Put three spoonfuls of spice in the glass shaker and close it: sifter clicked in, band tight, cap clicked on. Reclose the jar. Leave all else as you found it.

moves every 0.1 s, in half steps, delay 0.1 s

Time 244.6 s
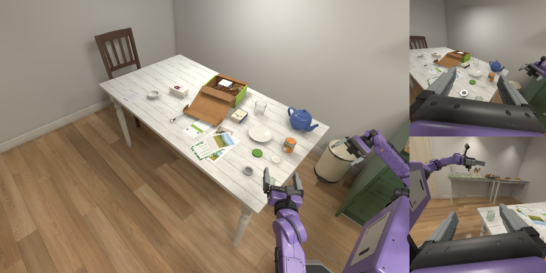C544 R665681410411511455454472584094e767714382 L575655365516507598598505483094e560667229

hold
R500496500 L500496500
R500486500e500486500 L500486500e500486500
R500472500e500472500 L500472500e500472500
R500454500e500456500 L500454500e500456500
R500440500e500444502 L500440500e500444500
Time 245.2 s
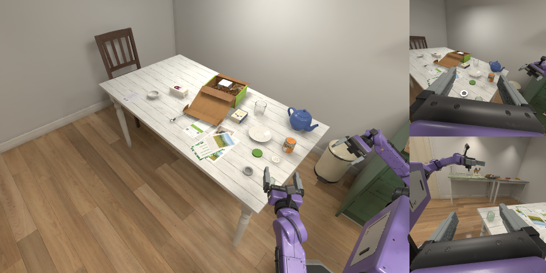C544 R665679410411511455454472584094e767711382 L575652365516507598598505483094e560664229

R500428500e501436504 L500428500e500436502
R500430500e501436504 L500430500e500436500
R500438500e500440500 L500438500e500440500
R500442500e500440500 L500442500e500442500
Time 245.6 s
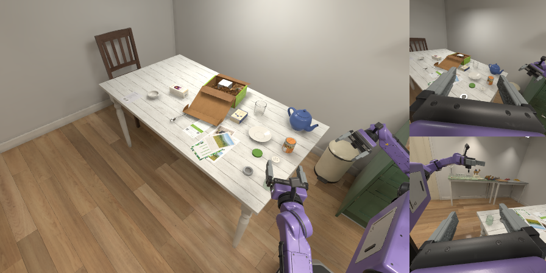C544 R665668410411511455454472584094e767701383 L575642365516507598598505483094e560654229

R500442500e500440500 L500442500e500442500
R500440500e500440500 L500440500e500442500
R500442500e500442500 L500442500e500442498
R500444500e500444498 L500444500e500442498
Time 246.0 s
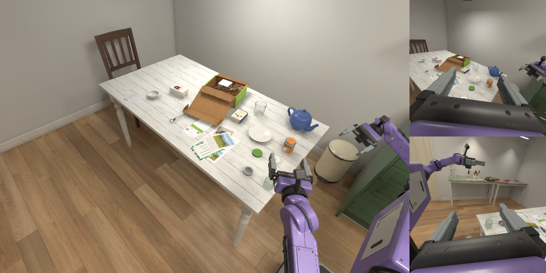C544 R665661410411511455454472584094e767694383 L575634365516507598598505483094e560648229

R500444500e500444498 L500444500e500442498
R500442498e500442498 L500442500e500442498
R500440498e500442500 L500440500e500442500
R500446498e500444498 L500444498e500444498
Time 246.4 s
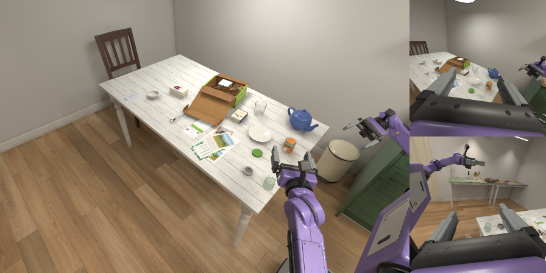C544 R665651410411511455454472584094e767683383 L575624365516507598598505483094e560636229

R500456500e499448494 L500456498e500448498
R500472500 L500472500
hold
hold
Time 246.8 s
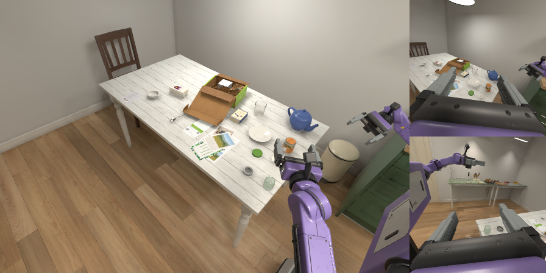C544 R665644410411511455454472584094e766677382 L575617365516507598598505483094e560630229

hold
R492480506494504507500 L494512499494498499500
R484462515487508513500 L484530496486496497500
R473436527476516523500 L467566491473488494500
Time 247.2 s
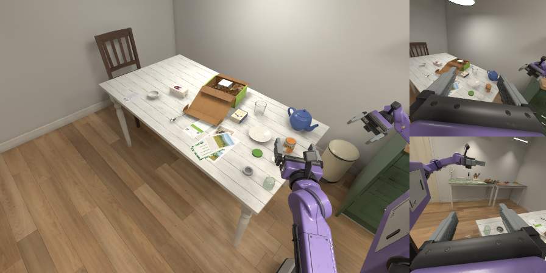C544 R664643410411509456455472585094e766677382 L575618365516508598599504484094e560630229

R465416539467522529500 L450600487461482489500
R459396563454532539500e482514518 L428632476448470486500
R458384585445540543500e479514522 L410652463440460482500
R461386610438550546500e479512522 L393662447436448482500
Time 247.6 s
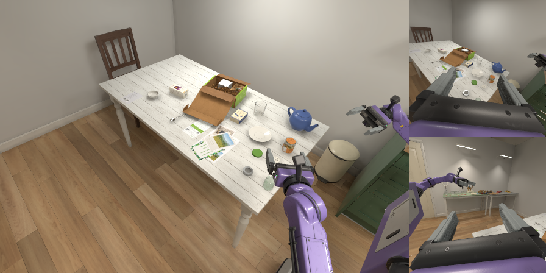C544 R659630417406488467469483593094e764678386 L567633363508527596600497493094e561632227

R467398628435556543500 L384660433436438482500
R474424642432562536500 L377654417440430482500
R483450650432566530500 L374644402444422483500
R490486654430568519500 L374632388450414485500
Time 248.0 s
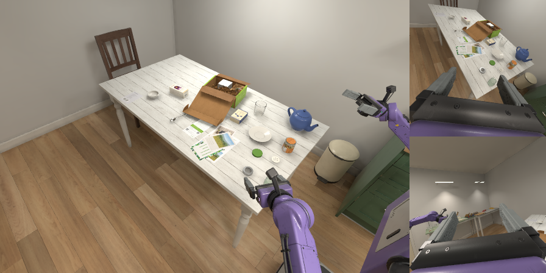C544 R654616433407464497494508600094e762677389 L552655355487553584597490521094e561635226

R497516651430570509500 L378616376458408488500
R500546637433566499500 L392594379467410493500
R498570618437562490500e521368527 L410574388474418498500
R496596598439558478500e506388530 L432554409482434500500
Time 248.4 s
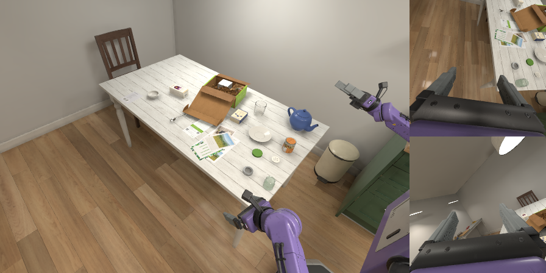C544 R653617459418467547529546584094e768658393 L532676336457574553573494568094e562641223

R496624581438554466500 L450538429487450501500
R497648557437550453500 L469522456492466500500
R501664531437544441500 L483510476
R502670500442532430500
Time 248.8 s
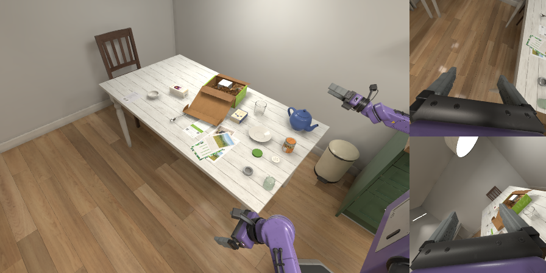C544 R653635471433499574558561554094e765647398 L524682325446576535553499585094e563642223

R504672472446522422500
R502666445452506413500
R501658424457492408500
R495640411465476408500
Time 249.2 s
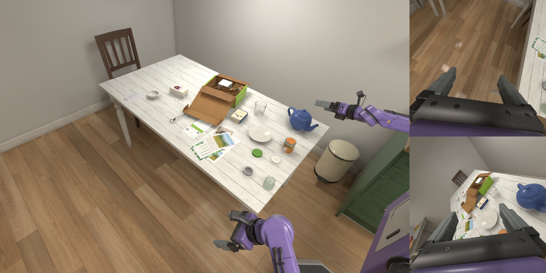C544 R653661467451544575585543530094e760644404 L523682324445577533551500586094e563642223

R490620408474462414500
R488590417483458429500
R487562438490462446500
R490536461495474468500
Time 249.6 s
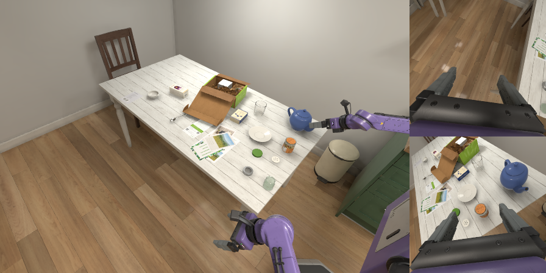C544 R652679454465572560590508543094e754643410 L523682324445577533551500586094e563642223

R494516480498486483500
hold
hold
hold
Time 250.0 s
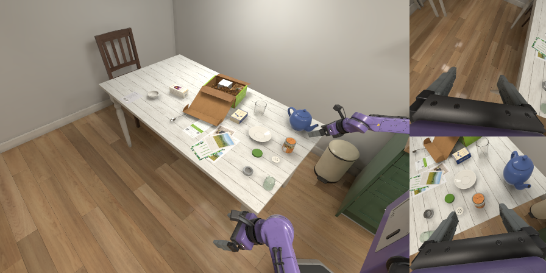C544 R651682450468577556586500550094e752643411 L523682324445577533551500586094e563642223

R500500500 L499504512494506501500
L498512526485516501497
L494522552469536501500
L492534574453558500500
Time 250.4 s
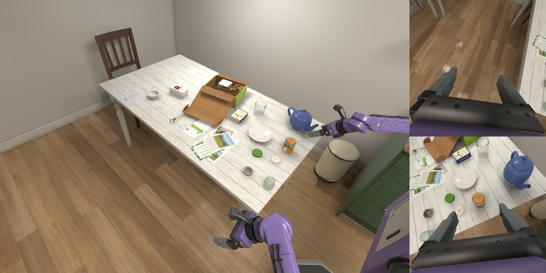C544 R651682450468577556586500550094e752643411 L523683326446578532554503584091e562639224

L490538588439578499500
L491540594431594495500
L493538593432604493500
L496536591437610490500
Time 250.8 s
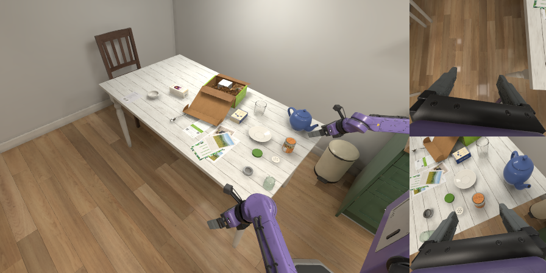C544 R651682450468577556586500550094e752643411 L522689339458587524582525552091e556622242

L497536587441614487500
L497536587446618484500
L496536589451620479500
L496536591458620476500
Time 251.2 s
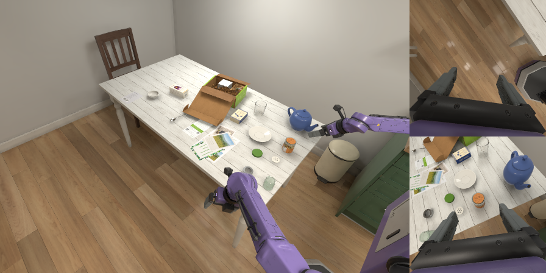C544 R651682450468577556586500550094e752643411 L521695354478597512595524479091e553616270

L495536597465616474500
L495536595473606473500
L496532583482584478500
L498526563491558484500
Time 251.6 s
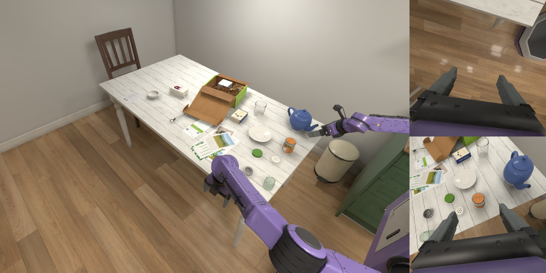C544 R651682450468577556586500550094e752643411 L519701368496600501569504428091e555624293

L499514539496534491500
hold
L499502506500506500500
hold
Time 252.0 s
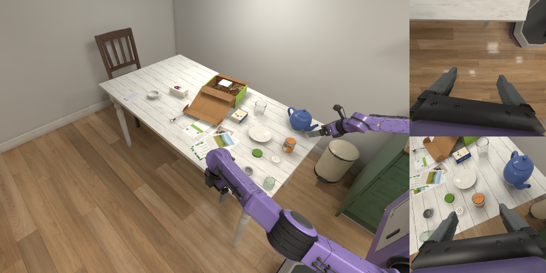C544 R651682450468577556586500550094e752643411 L519703373501600500558499418091e557629301

hold
L500500500
hold
B502500504
B505500512
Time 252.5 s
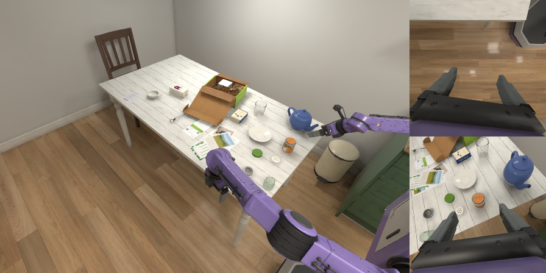C544 R651682450468577556586500550094e752643411 L519703373500600500558500418091e557629300

B509500522
L496502499 B513500531
B518501540
R496500499 L497502497 B521501548
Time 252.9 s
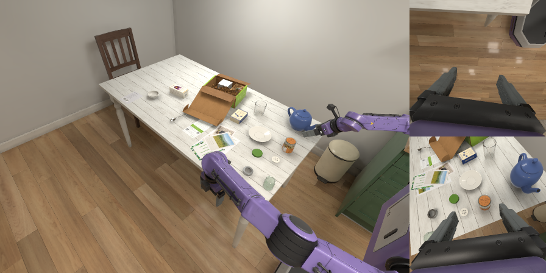C544 R639682451464577553583500556094e739643420 L512702365500600500563500422091e554629294

R496500499500498500500 B524501556
L498502498 B527501561
B530502569
R496500499 L498500498 B533502575
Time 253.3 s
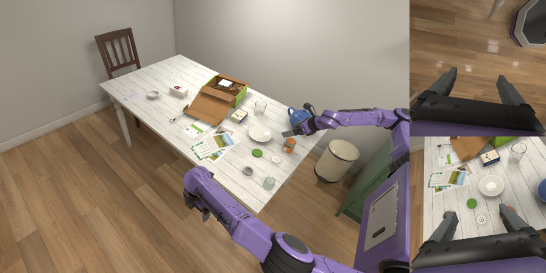C544 R607682450456577547573500569094e710643436 L496703345500600500574500433091e548628281

B535503580
B537503583
B537503586
B538503587
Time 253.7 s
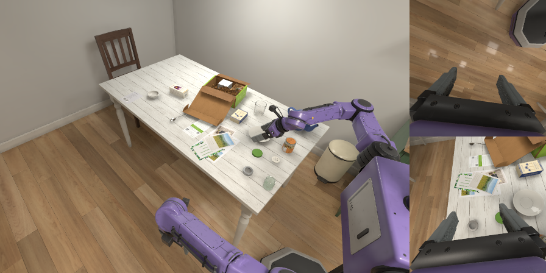C544 R563682439446577535555500584094e666643449 L479703311500600500588500452091e544628260

L500500498 B539503589
R500498498 B540503589
B539503588
L500500498 B538503587
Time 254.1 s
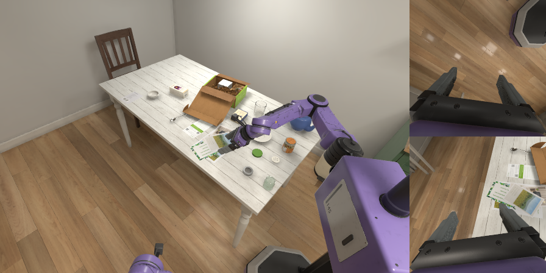C544 R520682417439577521533500594094e616643452 L469703272500600500597500475091e545628239

B536503585
B535503580
B533503575
B531503568
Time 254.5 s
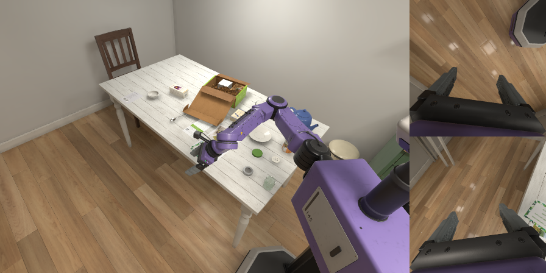C544 R485682386436577506510500600094e572643443 L470703234500600500600500498091e551628219

R502500500 B528502562
B525502555
L502498502 B521502548
R503498503 B518502541
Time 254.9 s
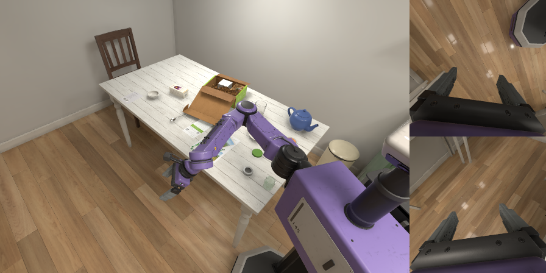C544 R464682359436577495493500600094e542643431 L475703206500600500599500515091e558628207

L500498502 B514501531
L499498504 B510501522
R501500504 B506501514
R503498507 L499498506
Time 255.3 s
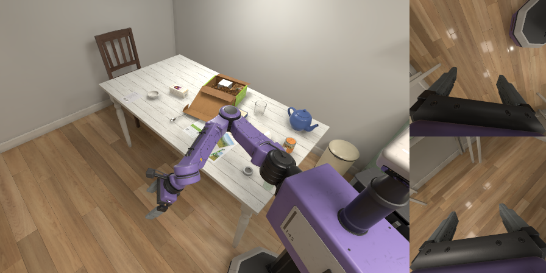C544 R456682345437577490485500599094e530643424 L479703194500600500597500523091e561628202

B502501499
B505501492
R500500500 L500500500 B509501485
B513501477
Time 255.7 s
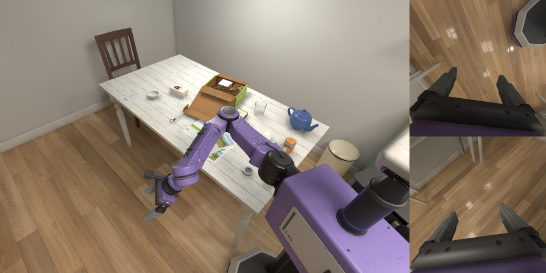C544 R455682346436576490485500599094e530643425 L478702194500600500597500523091e557629202

L496502499 B517500470
R500502502500502500500 L498500502 B521500463
B524500457
B527499451
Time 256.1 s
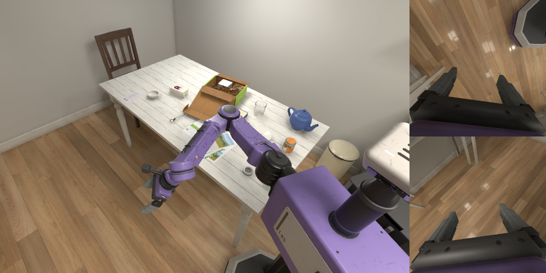C544 R451682354436576495493500600094e532643428 L462703201500600500599500516091e541629204

R500500502 B530499444
L498500502 B534498438
B537498433
L499500504 B540497428
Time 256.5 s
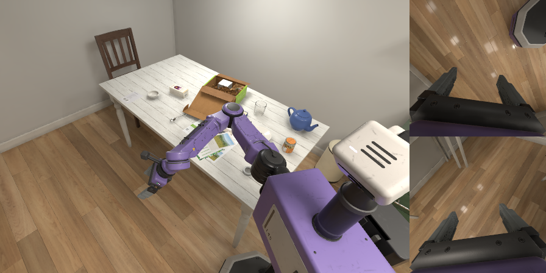C544 R447682371436576505507500600094e538643433 L436703219500600500600500502091e513629211

R500502502 B542497425
B545496421
L500500502 B548496419
B550495415
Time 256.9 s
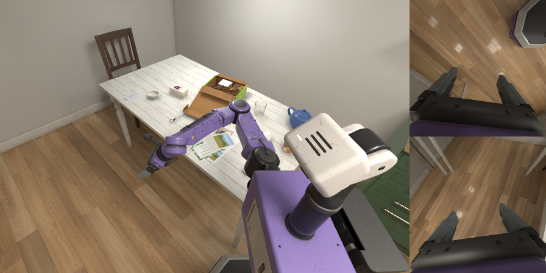C544 R446682393438576516524500597094e545643438 L409703244500600500599500485091e487629221

B551495414
B553495411
B554495412
R502500502 B555494409
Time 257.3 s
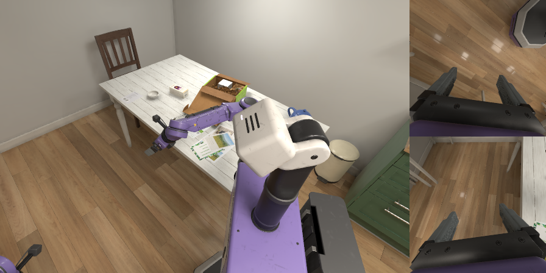C544 R451682426444577532549500587094e560643444 L376703293500600500591500459091e441629254

R502500502 L500498502 B556494408
B557494409
B558494410
B558494408
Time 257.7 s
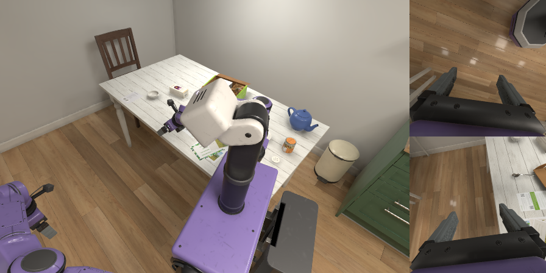C544 R462682453453577543567500574094e571643445 L359703340500600500580500440091e417629282

B557494409
L502500500 B557494410
B556494411
B556494413
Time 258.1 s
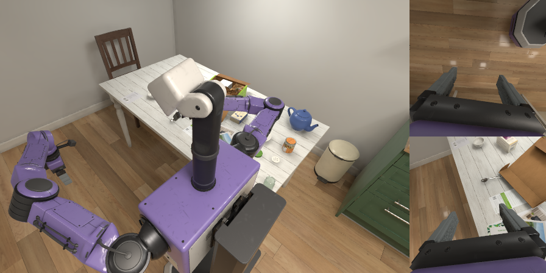C544 R484682482467577555586500551094e588643443 L353703404500600500559500419091e390629338

B554495414
B553495417
B551495418
B550495420
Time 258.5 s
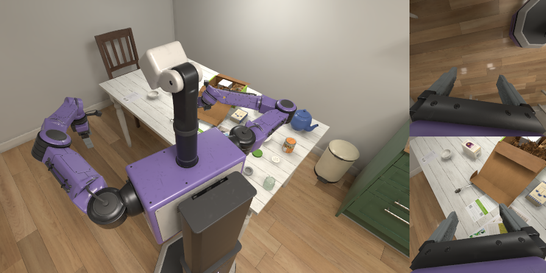C544 R509682501482577562596500528094e599643438 L362703458500600500537500407091e382629384

B548495425
R500500500 B546496429
B543496434
L498498498 B540497439
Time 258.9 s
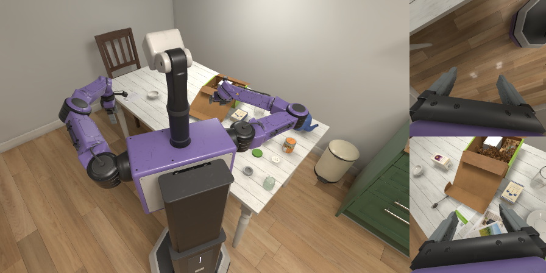C544 R535682513496577564600500507094e609643431 L382703503500600500515500401091e385629426

B537497443
R500498498 B535497449
B532498453
L498500498 B529498460
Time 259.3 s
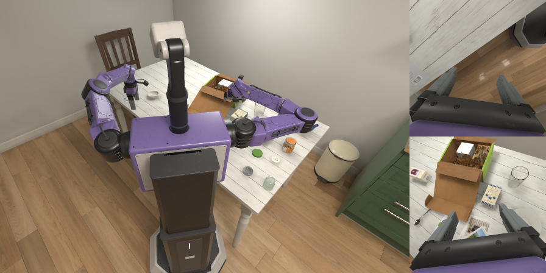C544 R557682517507577564599500489094e615643424 L405703534500600500498500400091e393629456

R498498500 B525498466
B522499470
B518499476
B515499480
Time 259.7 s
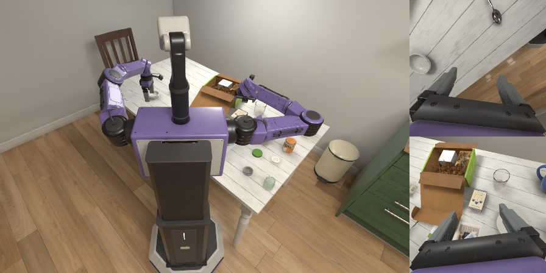C544 R570682519514577563598500478094e618643420 L421703552500600500487500401091e400629474

R498500500 L498498500 B511499484
R498500500 L497498497 B508499490
B504499494
B501499495
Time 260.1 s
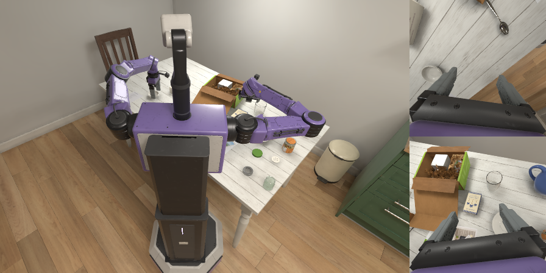C544 R575682520517577562597500474094e618643420 L427703558500600500483500401091e402629480

B499499491
B499499482
B500499473
L506500501 B500499466
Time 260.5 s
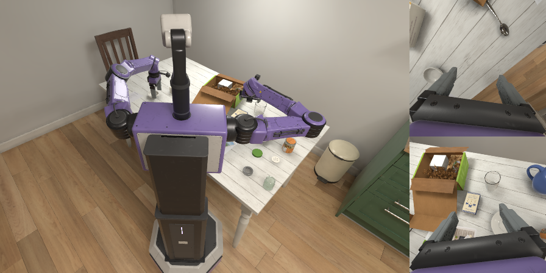C544 R577682518518576562596500473094e619643418 L429703559500600500481500402091e404629482

B500499460
R500500498 B500499453
R501498496 L502498500 B500499446
B499499440
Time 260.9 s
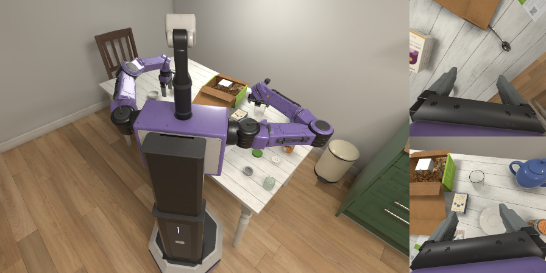C544 R590682507524577560593500462094e621643403 L448703564500600500471500404091e414629490

B499499435
L502500498 B499499428
B500499424
B499499420
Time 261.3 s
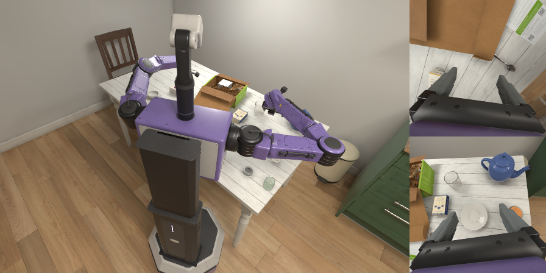C544 R611682483536577553583500444094e619643371 L484703568500600500452500412091e439629504

R502500498 B499499417
B498499414
L500498498 B499499411
B498499409
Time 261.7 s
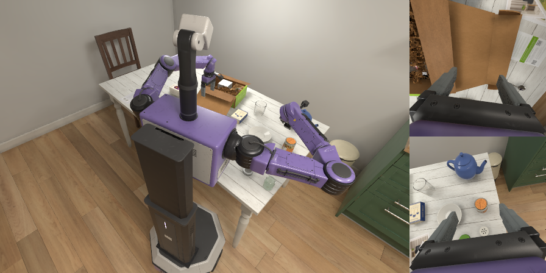C544 R628682452547577544568500427094e610643340 L525703564500600500433500426091e466629512

B499499408
B498499409
B499499410
B498499412
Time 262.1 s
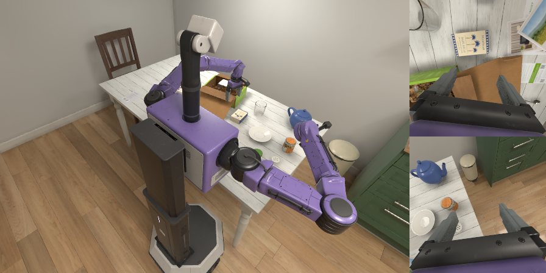C544 R638682413557577530547500412094e592643310 L566703548500600500416500445091e496629513

B499498413
B499498416
B499498419
B499498425
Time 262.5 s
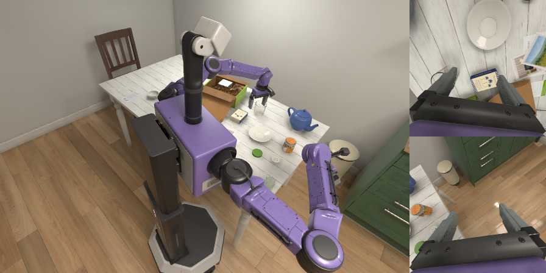C544 R638682376562577516525500403094e569643287 L601703524500600500406500467091e524629507

B499498430
R498498502 B499498435
L500500502 B499498441
B499498447
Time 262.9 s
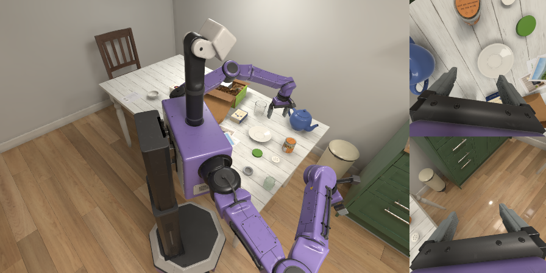C544 R633682350564577505508500400094e553643276 L621703503500600500401500483091e539629500

R500500502 L500500502 B499498454
B500498461
L497500503 B500498469
R502500502 B500498478
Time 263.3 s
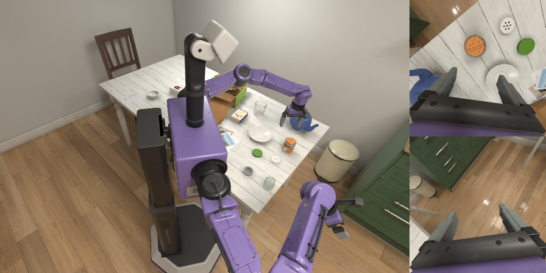C544 R624682329564576495493500400094e534643267 L635703481500600500400500498091e555629490

B499498486
R501498504 L497500503
hold
hold
